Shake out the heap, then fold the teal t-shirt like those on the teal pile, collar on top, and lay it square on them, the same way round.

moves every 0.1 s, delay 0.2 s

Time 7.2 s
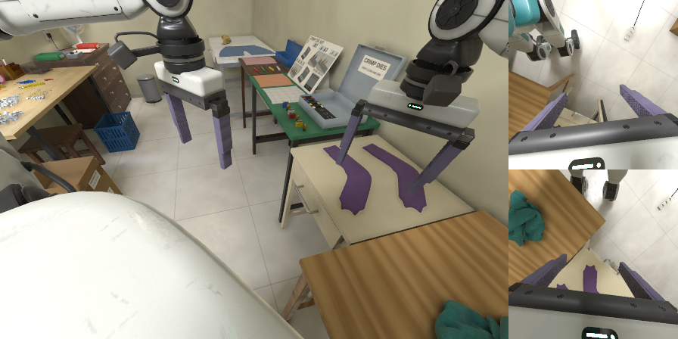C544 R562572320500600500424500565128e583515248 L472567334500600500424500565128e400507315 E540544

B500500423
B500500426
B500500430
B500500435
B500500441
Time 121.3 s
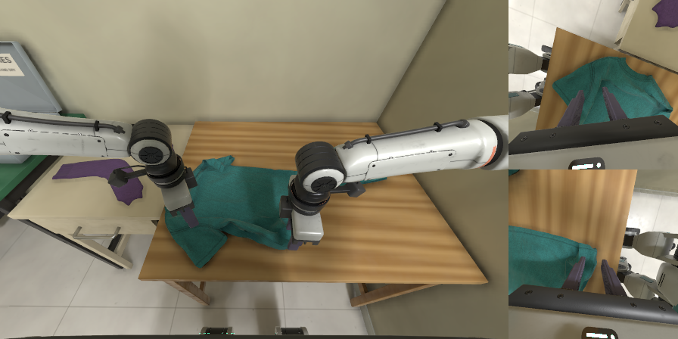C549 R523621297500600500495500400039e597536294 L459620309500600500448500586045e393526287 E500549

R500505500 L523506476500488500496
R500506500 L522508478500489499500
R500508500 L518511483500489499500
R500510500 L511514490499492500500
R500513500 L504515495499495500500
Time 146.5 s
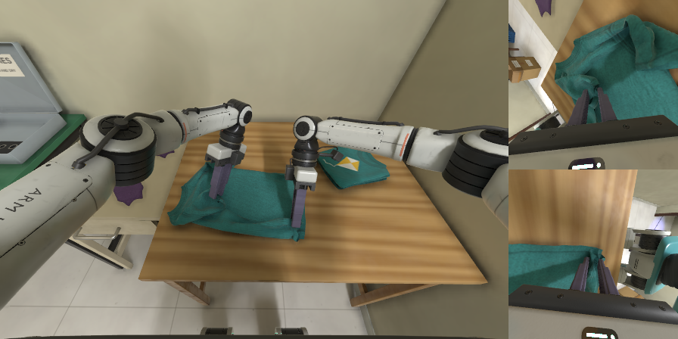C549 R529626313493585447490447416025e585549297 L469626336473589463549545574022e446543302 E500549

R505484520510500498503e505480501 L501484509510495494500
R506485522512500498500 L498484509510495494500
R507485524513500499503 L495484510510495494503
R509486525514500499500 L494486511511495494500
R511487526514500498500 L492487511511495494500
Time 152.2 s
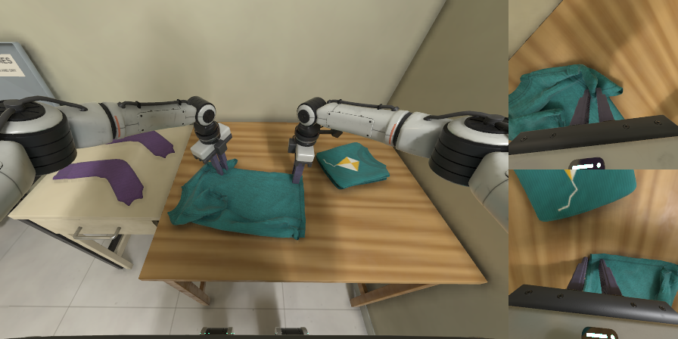C549 R537635357500600499487499401028e579547300 L470633365508599511557486581016e422542301 E500549

R501503501500500500497
hold
hold
hold
hold
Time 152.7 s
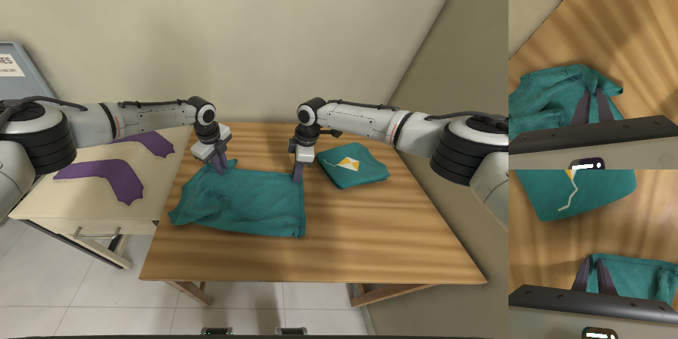C549 R537635357500600499487499401016e579547300 L470633365508599511557486581016e422542301 E500549

R500503501500500500492 L500501500500500500492
R500503501500500500492 L500501500500500500492
R500503500500500500495 L500501501500500500492
L500500501500500500493
L500500500500500500495
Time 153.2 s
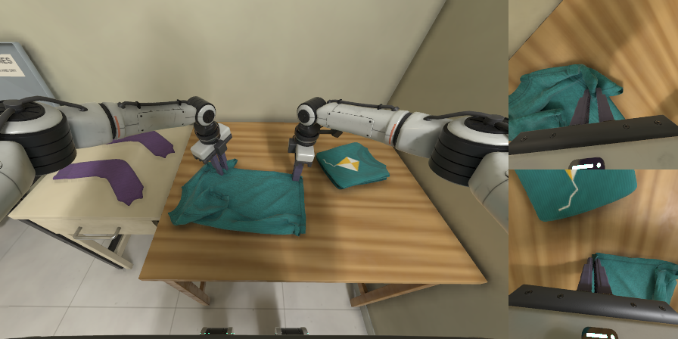C549 R537635358500600499488499401003e579547300 L470633365508599511557486581006e422542301 E500549

L500500500
hold
hold
hold
hold
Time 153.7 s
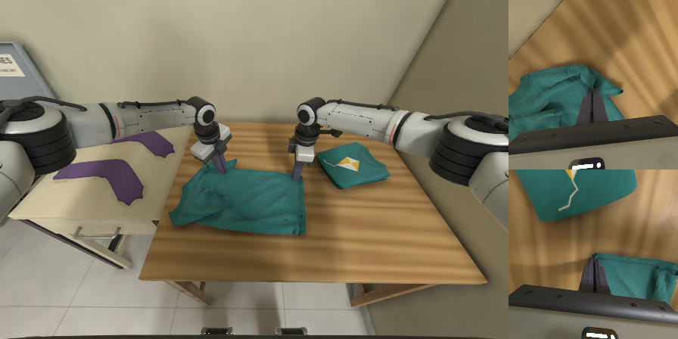C549 R537635358500600499488499401003e579547300 L470633365508599511557486581003e422542301 E500549

hold
hold
hold
L500502501
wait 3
R501500500501500500500 L500494501500500501500
R501497500501499500500 L501487502
R501495499501499500500 L502484502501500502500
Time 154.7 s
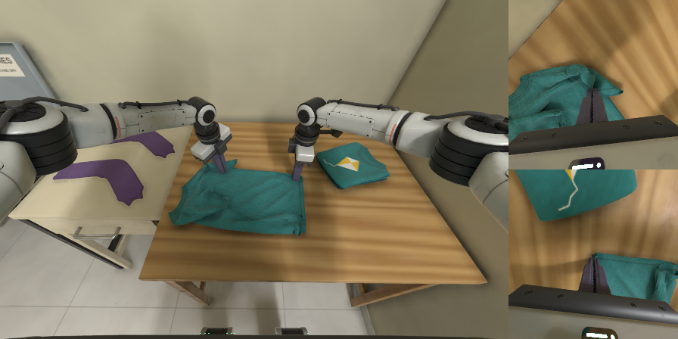C549 R537635357500600499488499401003e580546299 L470632365507599511557487581003e422541301 E500549

R500493499501499500500 L501483501
R500492498501498500500 L500483501501500502500
R500492497501498500500 L499484501501500502500
R500493497502498499500e504497500 L500486501501500502500e502488500
R501493497503498499500e507493499 L500487500501501502500
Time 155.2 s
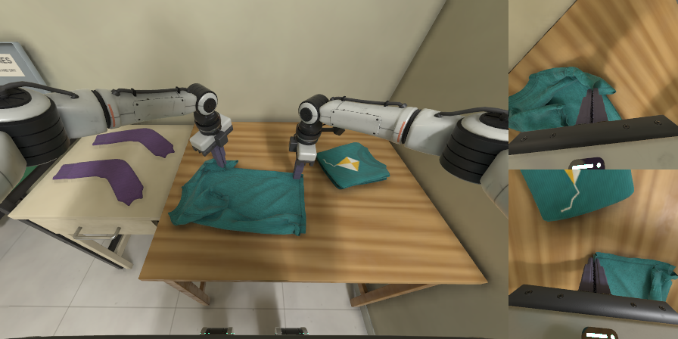C549 R537631356500600502491502400003e583544299 L471623366504599513558487581003e422536301 E500549

R500494495504499500500 L500488496502503501500
R500494493505500500500 L499489490502504501500
R499493489505500500500 L498489485503505500500
R499494488505500500500 L498491480503505500500
R499496488505500499500 L498493478502505500500e481486492
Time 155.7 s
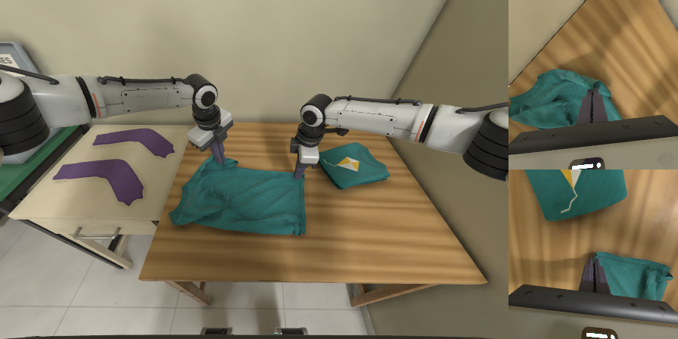C549 R537628353501600510492510401003e589541297 L470617362503599517562485577003e417530299 E500549

R499497488505500499500 L498495478502505501500
R500499489506500499500 L498498480503506501500
R499501490507500500500 L498501481505507501500
R499502491508500500500 L498504481505507501500
R499503492508500499500e506497497 L498505482505507501500
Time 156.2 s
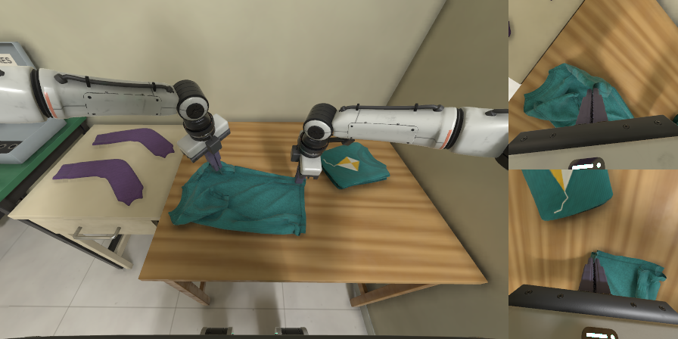C549 R537626347502598521492521403003e596539294 L469615351504597524570481568003e408525295 E500549

R500504492507500499500 L499507482505507501500
R499504492507500499500 L499508482505507501500
R499504493507500500500 L499507483504506501500
R500504494507500500500 L499508484504506501500e492498496
R500503495506500499500 L499509485505506501500
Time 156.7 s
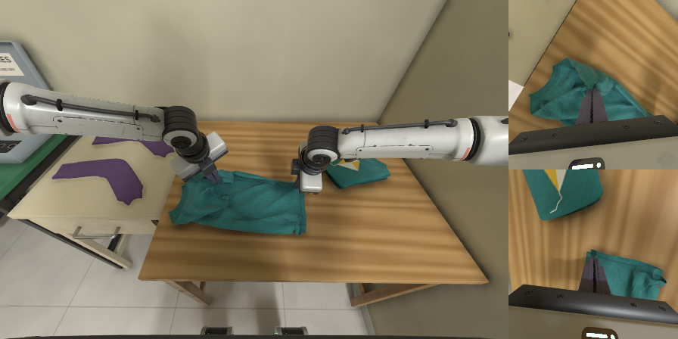C549 R536627343503594535493535407003e599538292 L469618341505595532579476557003e401524292 E500549

R499503496506500499500 L499510486505506501500
R499504496506500499500 L498511487504505501500
R500503497506500499500 L499511488504505501500
R500503497506500500500 L499510489505504502500
R500503497505500500500 L499510491505504502500
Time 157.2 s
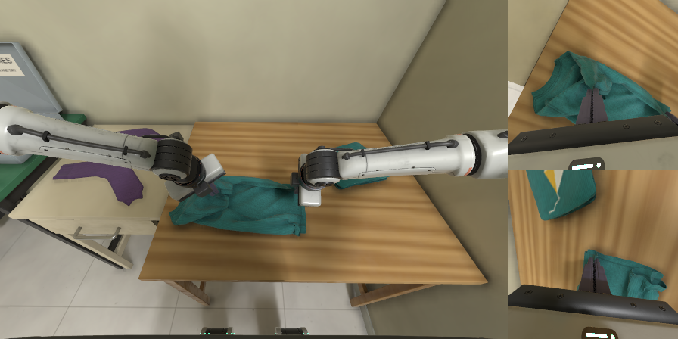C549 R536630340504589545493546411003e600541292 L468624333507591540585473546003e398527291 E500549

R500503498505500499500 L499510492504505501500
R500503498504500499500 L499509494504504501500
L500506496
L501502499501501501500
L500500500500501500500
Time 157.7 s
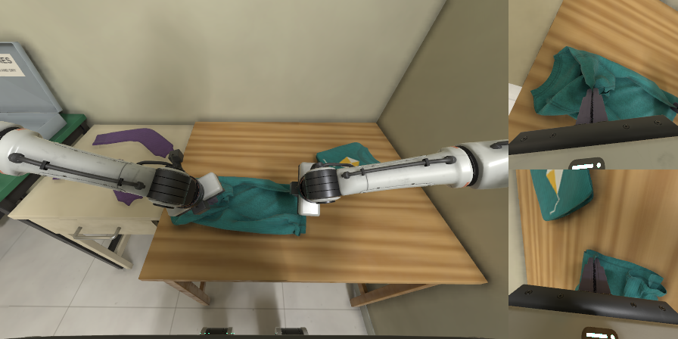C549 R536631339505585552493552415003e600543291 L468628329508588546588472538003e398531291 E500549

hold
hold
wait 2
L500499500
hold
hold
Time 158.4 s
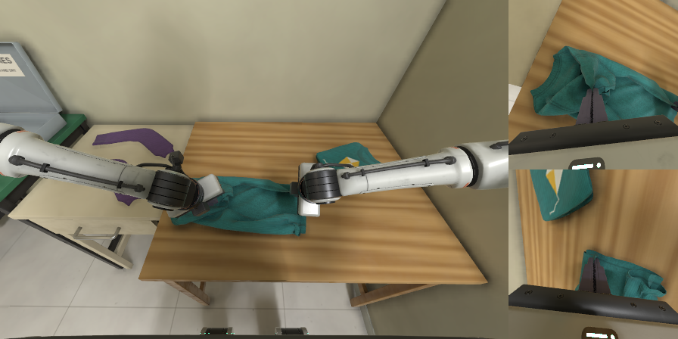C549 R536631339505585552493552415003e600543291 L468628330508588546588472538003e397531290 E500549

hold
L499500498
R500500499 L497500496
R501500498 L495500495
L495500495
R501500499 L495500494
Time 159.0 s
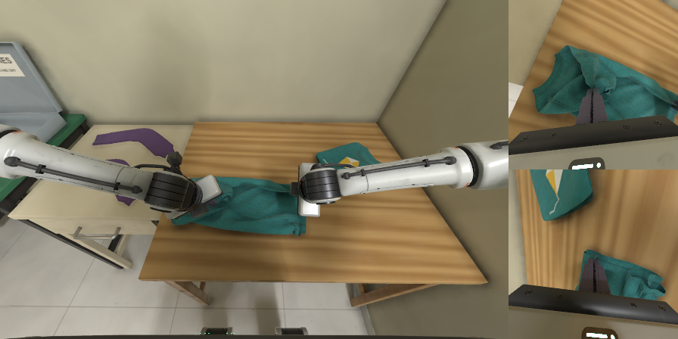C549 R536631339505585552493552415003e600543291 L466628328508588546588472538003e396531290 E500549

R501500499 L494500494
R501500499 L495500494
R501500499 L496500495
hold
hold
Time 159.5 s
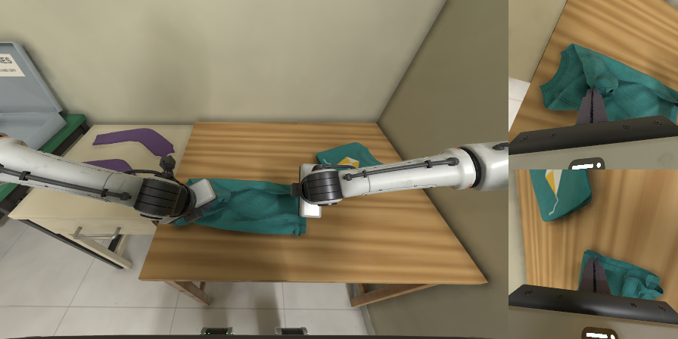C549 R536631338505585552493552415003e601543291 L464628325508588546588472538003e393531288 E500549

L500500500
R500500500
R500500500501500500520 L500500500500500500519
hold
hold
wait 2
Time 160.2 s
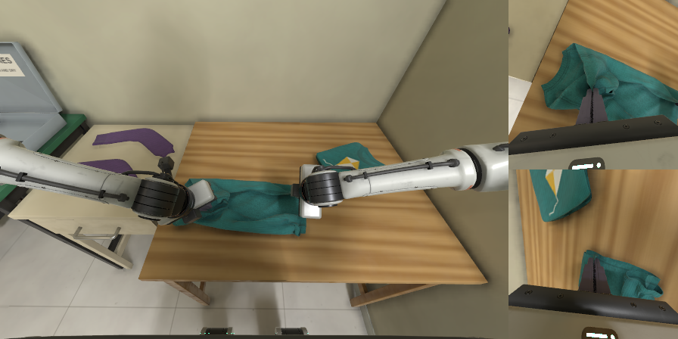C549 R537631338505585552493553415019e601543291 L463628325508588546588472538003e393531287 E500549

hold
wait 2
R499492495 L498490495
R499484489500500500503 L497481491500500500504
R499481487500500501500 L498479491
R499483489499501501504 L499481494499501501505
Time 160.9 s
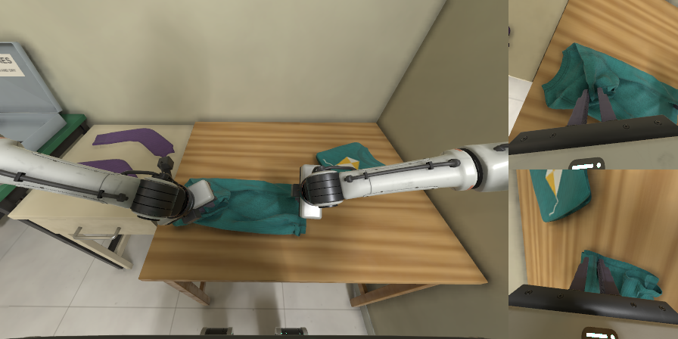C549 R536629336505585552493553415023e602542290 L463625323508588546588472538022e391529286 E500549

R501486490498506503500 L501484498498503501500e500483497
R501487491498511506500 L503487502496505500506
R504488492497513507500 L507488505495506500500
R505489492497514508503e507495495 L509488508495507501500
R507489493497515508500 L512489511495507501500
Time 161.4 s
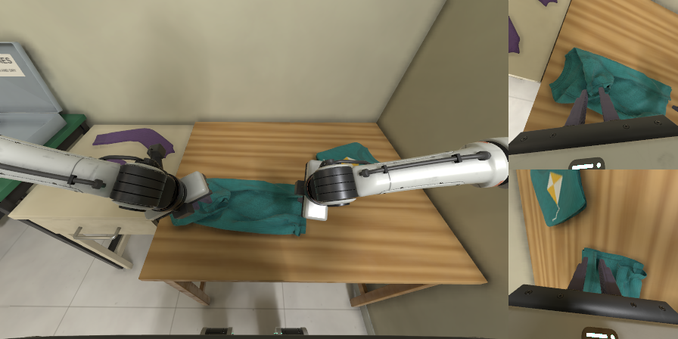C549 R537620330505587549478549416027e605539288 L464616323511591541591474533028e391521284 E500549

R507490493497514508500 L515490513495507500504
R509491493496515508500 L517491514495507500500
R510491493496515508504 L518491516495508501500
R509492494497515509500 L519492516494508501500
R509493494497516509500 L519492516494508500503
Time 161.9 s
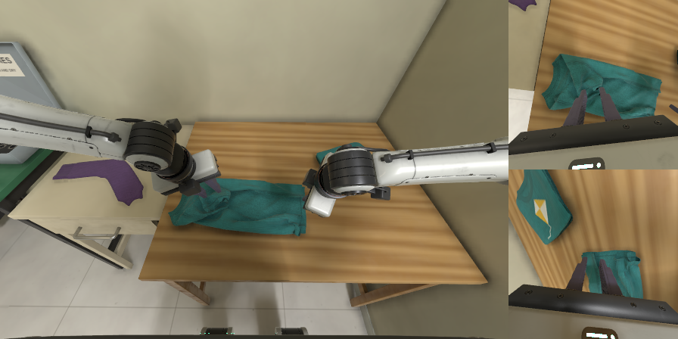C549 R541615327504590543451539422034e611538284 L471611329514594532595478524032e398516288 E500549

R508494493496516509500 L518493514495508500500
R507495492496516508500 L518494513495507501500
R506497492496516508500 L517495511495507501500
R505498492497515509503 L516495509496506500500
R504498492497515509500e510499489 L515494509497505500500
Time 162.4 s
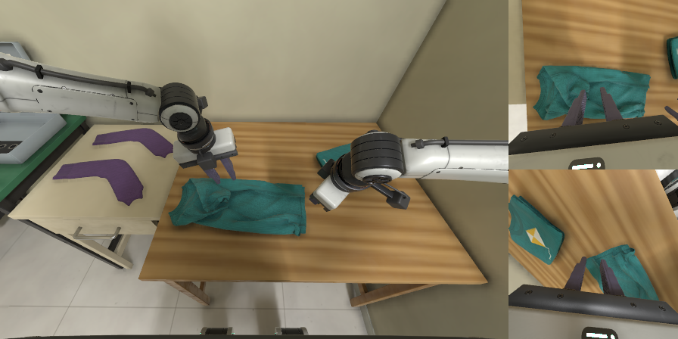C549 R545611323501593536424524439034e617538278 L481607337516597519597481512035e408517294 E500549

R504497492497515508504e509499490 L515495508497505500503
R503497492497515508500e509499490 L515495508497505500500
R503498492496515508500 L514496508497505500500
R503498492497514508500 L514496508497504500500
R502499492497514508500 L514497507497504500504
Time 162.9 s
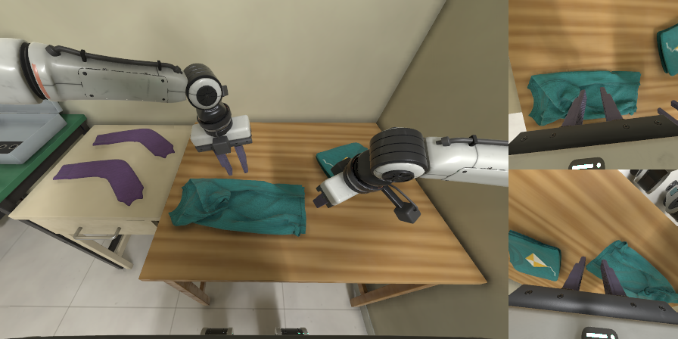C549 R547610318495595531407507463038e622538272 L490604341517598510598482503035e416519298 E500549

R502499493497513508500 L514497506497504501500
R502499494497512507500 L513498505497504501500e519501504
R502499493497512507500 L512498505497504500500
R501499493497512506503 L511498505498504500500
R500499494498511506500 L511498504498504500500
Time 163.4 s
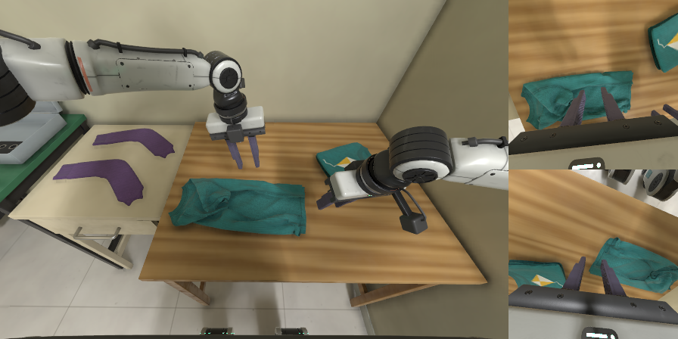C549 R548609314489595528401492487038e626539266 L497602344517599503599483497039e426521300 E500549

R501500495498509505500 L510499503498503500500
R501501497499505503500 L506500502
hold
hold
hold
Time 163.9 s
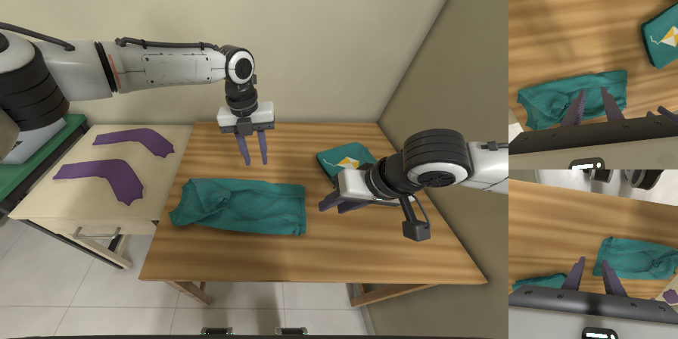C549 R549609312485595527401483503041e628540263 L502602346517599498598483492039e432523301 E500549

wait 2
R499499501 B500500499
R498499501 L501500500 B500500497
R498500501500499500500 L503500500500501500500 B500500494
R497500502 L506500500 B500500490
R496500502500499500500 L507500500500502500500 B500500487
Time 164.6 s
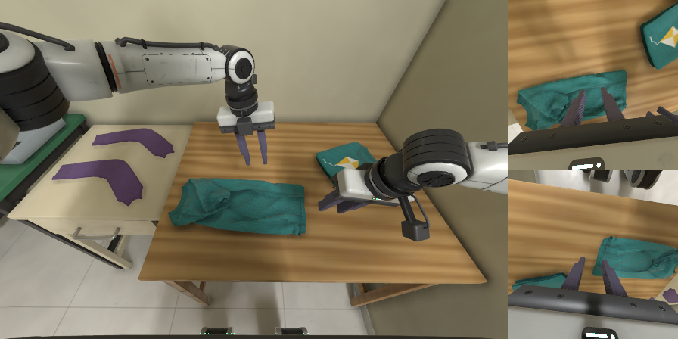C549 R548609312485595527401484503041e627540264 L502602346517599499598483492039e432523302 E500549

R494500503500498500500 L507500499 B500500484
R492500504500497500500 L506500499500501500500 B500500482
R490500504500497500500 L505501500500501500500 B500500480
R488500505500497500500 L504501500 B500500479
R487500506500497500500 L503500500500501500500 B500500478
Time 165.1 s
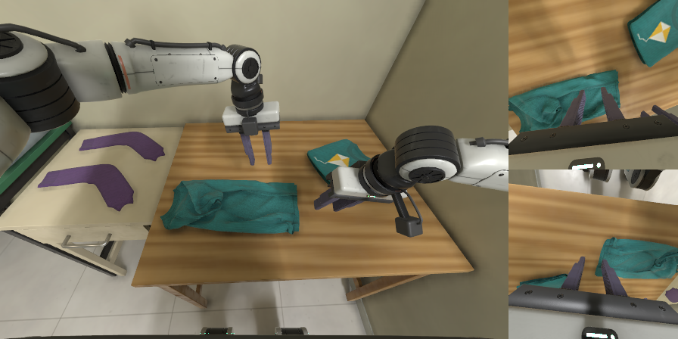C549 R545609314484595526401484499041e625540267 L505602346517598498598483490039e436524302 E500549

R486500506500496501500e491497512 L502500500 B500500478
R486500505500496501500 B500500479
R486500505500496500500 B500500480
R485500505500496500500 L499500500 B500500481
R486500505500496500500 L498500500 B500500482
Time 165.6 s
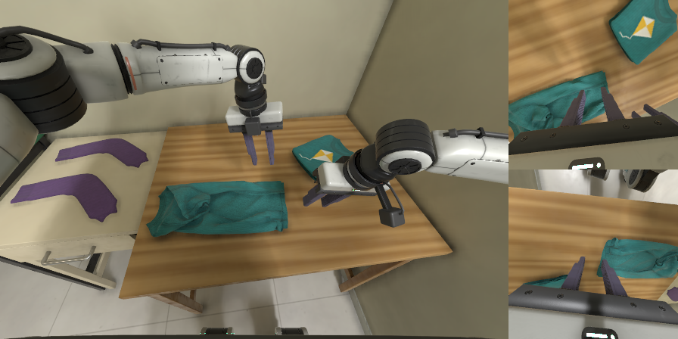C549 R537609317482595525402483492041e620540275 L507602346517599498598483488039e436524302 E500549

R487500504500496500500 L497500500500499500500 B500500485
R488500504500497500500 L496500500 B500500488
R489500503500497500500 L494500500500499500500 B500500491
R491500502 L494500501500499500500 B500500494
R493500502500498500500 L494500501500498500500
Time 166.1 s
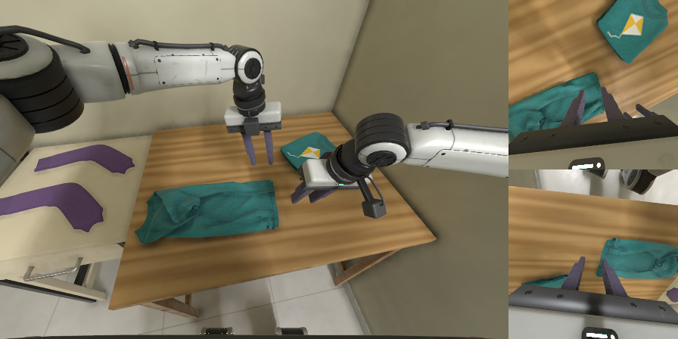C549 R531609319480595523402483486041e615540280 L505602346517599498598483489039e435524302 E500549

R494500502 L494500500
R495500501500499500500 L494500500500499500500e496495499
L496500500
L499499500
R500500500
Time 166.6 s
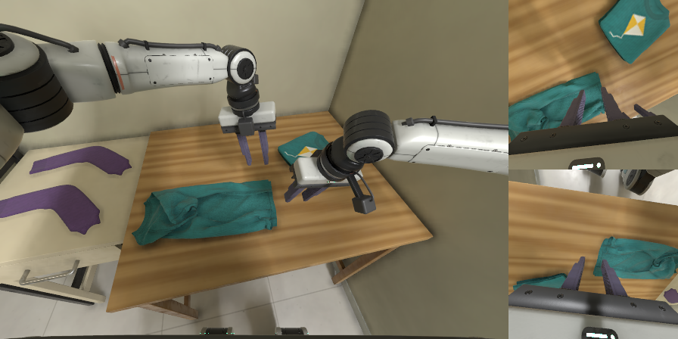C549 R527609320480595523403484483041e612540282 L502602346517599499598483492039e432523301 E500549

hold
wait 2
R498501499 L501502500500499501500
R495502499500500499500 L503504500
R492503498499501498500 L505506500499498502500
R490504498499501498503 L506508501499497503500
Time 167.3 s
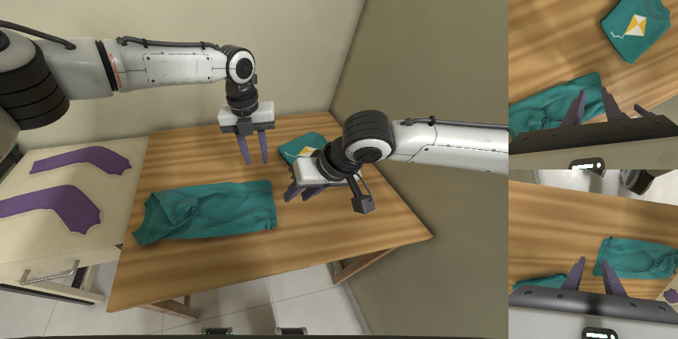C549 R526609320480595523403484483041e611540283 L502602346516599499598484493039e433523302 E500549

R488505498499501497500 L508510501499497504500
R487507497499501497504 L509512501499496505500
R486508496499501497500 L509514501499495505500
R486509496499502496500 L509515501499495506500
R487511497499502496500 L507516500499495506500
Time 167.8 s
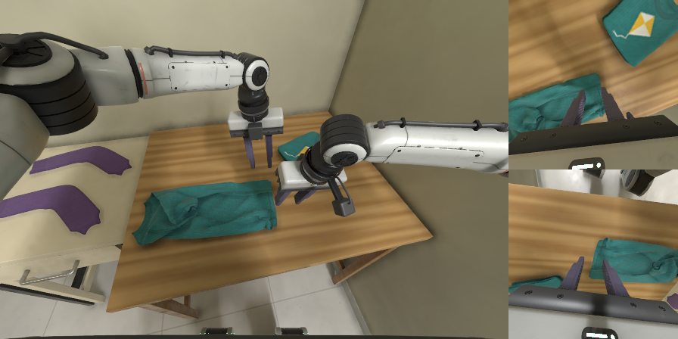C549 R520613318486597521402489485045e603542290 L507608347509600497600491500039e443526302 E500549

R488512497498502496503 L506518500499495506500
R491513498498502496500 L505518501499495506500
R493513498499501497500 L503519500499496505500
R495514499 L502520500499497503500
R496516499500500499500 L502520501
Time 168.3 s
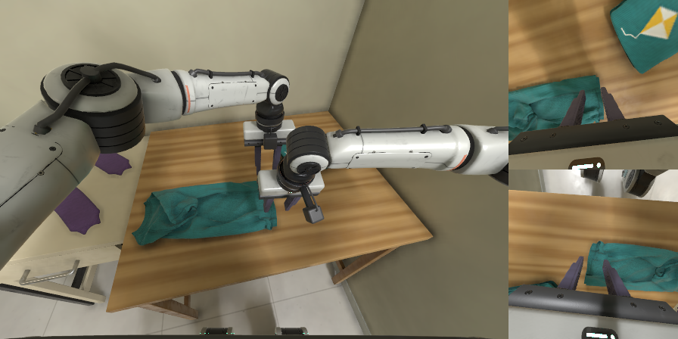C549 R514618317494598519401496489048e592545295 L510617347499600495600502508039e457534301 E500549

R496516500 L502519501e509509498
R496516500 L501518501
R498515501e498506500 L501516500
R499514500e498504500 L501516500
R499512500 L500513500
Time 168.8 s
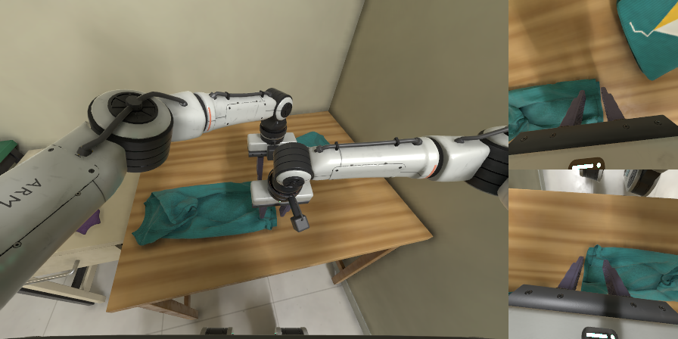C549 R512628317495598519401497489048e589549296 L510628347497600494599503510039e461540300 E500549

R500511500 L500510500
R500508500 L500508500
R500505500 L500505501
R500503500 L500503500
hold
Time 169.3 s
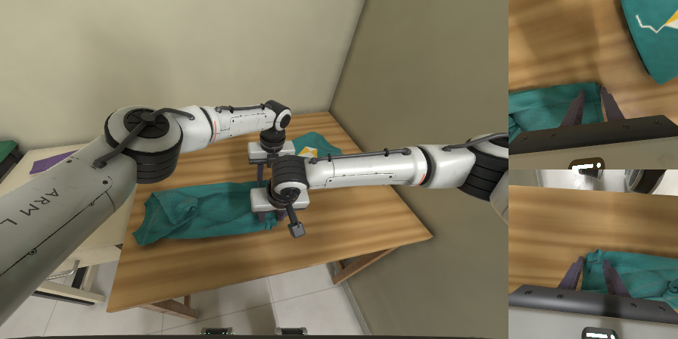C549 R512633317495598519401497489048e588552296 L510633347497600494599503510039e463544299 E500549

hold
hold
R500501500 L500501500
R500503500 L500502500
L500502500
hold
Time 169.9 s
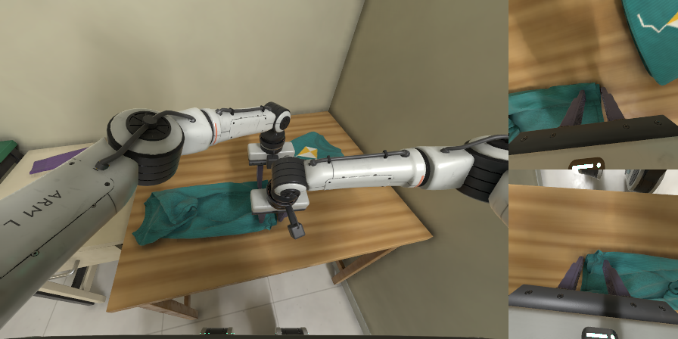C549 R512634317495598519401497489048e588552295 L510634347497600494599503510039e463545299 E500549

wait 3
R500501500500500500497 L500502500500500500497
R500502500500500500485 L500502500500500500490
L500502500500500500490
L500502500500500500490
R501502500500500499497 L500502500500500500496
hold
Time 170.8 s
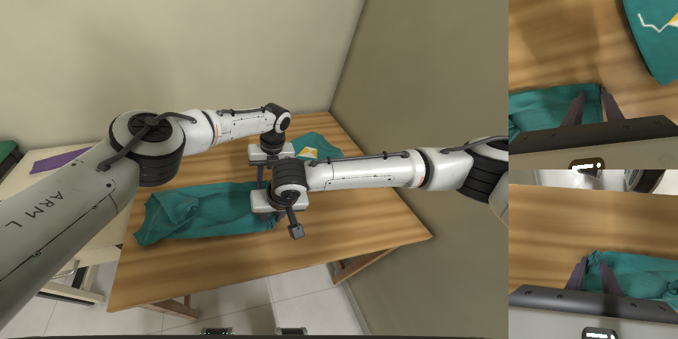C549 R512634317494598519401496489033e589552295 L510634347497600495599504510029e463545299 E500549

hold
L501502500
hold
hold
R502502500500500500490 L501502500500500499490
R502502500500500500490
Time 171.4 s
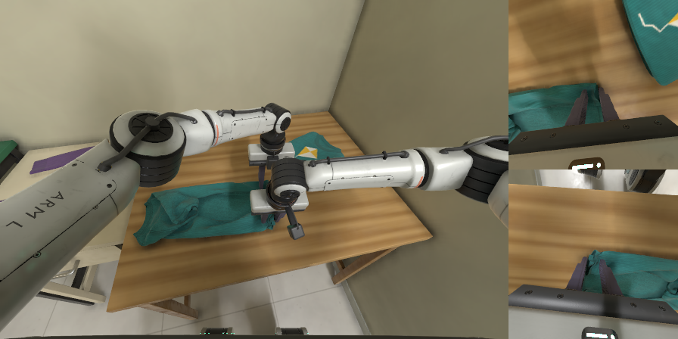C549 R511634317494598519401496489030e588552296 L510634347496600495599504510027e463545299 E500549

R501502500500500499490 L500502500499500500497
R501502501500500499497
hold
hold
hold
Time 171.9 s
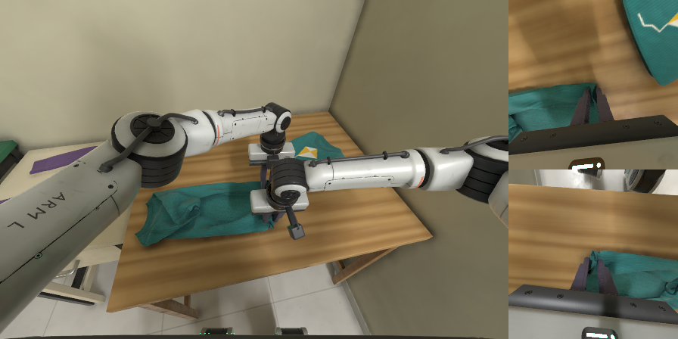C549 R511634317494598519401496489018e589552295 L510634347497600494599504510016e464545298 E500549

hold
R501502500500501499491 L500502500500500500492
R501502500500501499491 L500502500500500500492
R501502500500500500495 L500502500500500499492
R501502500499500500495 L500502500500500499494
hold
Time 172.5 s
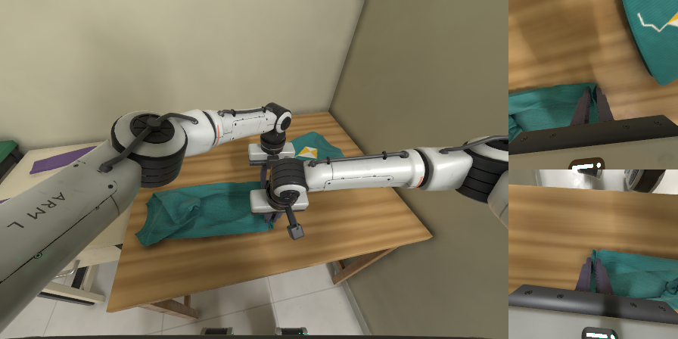C549 R512634317494598519401496489005e589552296 L510634347497600494599504510007e463545299 E500549

hold
hold
R501502500500500500490
hold
hold
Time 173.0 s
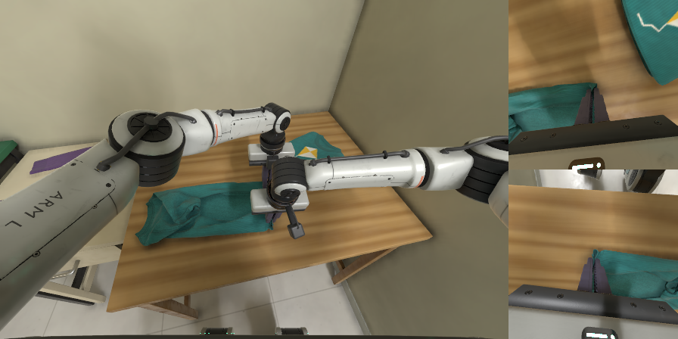C549 R512634317494598518401496489004e589552295 L510634347497600495599503510006e463545299 E500549

R501503501500500499500
hold
hold
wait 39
R502497500501500499500 L502496501500500498500
R503491501501500498500 L504489501500500495500
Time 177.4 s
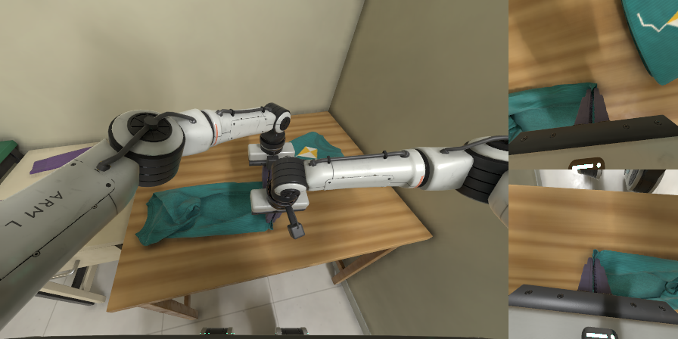C549 R512634317494598518401496489004e589552296 L510634347497600495599503510006e463545299 E500549

R505487501501501497500 L506485501501499493500
R507485501501501497500 L508484501501499492500
R509485501502501497500 L511485501501500491500
R512487501501500497500 L513486501501500491500
R515488502501500497500 L514488501500499491500
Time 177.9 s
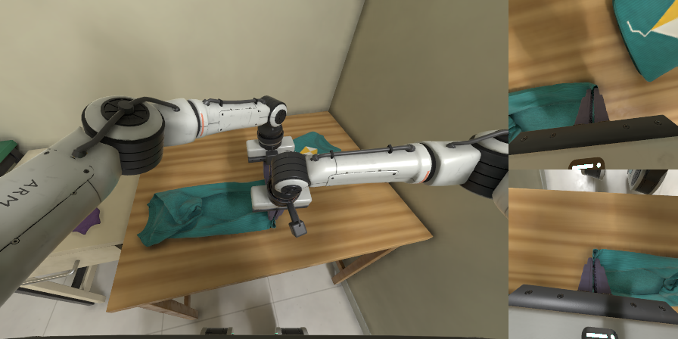C549 R514628317498598521400500490004e589548296 L514628347508600496599492510005e454540301 E500549

R517490502501501497500e508489498 L515490502500499492500
R517492502501501497500 L515493502501500493500
R516494502501501497500 L514494502501500494500e499498500
R509497500 L509497501e503497500
R503499500 L503499500
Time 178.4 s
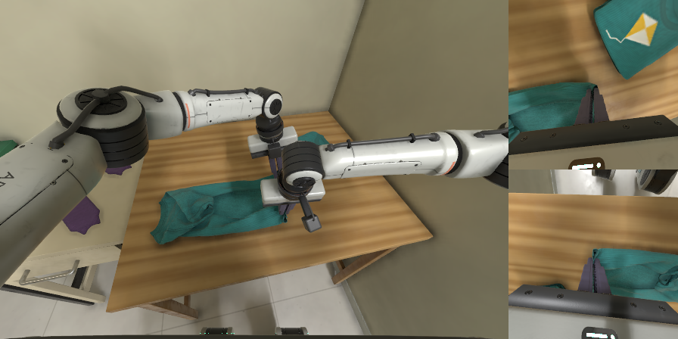C549 R523622318504597523401506491004e594543294 L521622348523597497597478511005e451538302 E500549

hold
hold
hold
hold
hold
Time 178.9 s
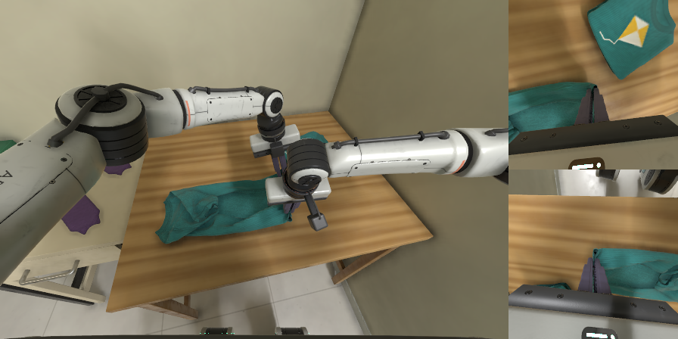C549 R524621318505597523401507492004e595543294 L523621348524597498596476511005e452538302 E500549

hold
R494493499500499501500 L494493499
R488485498499499501500 L487485498
R484481498499499501500 L483481497500499499500
R483481498499499501500 L482481497
R481481497499499502500 L480481497
R480481496498499502500 L479481497500499500500
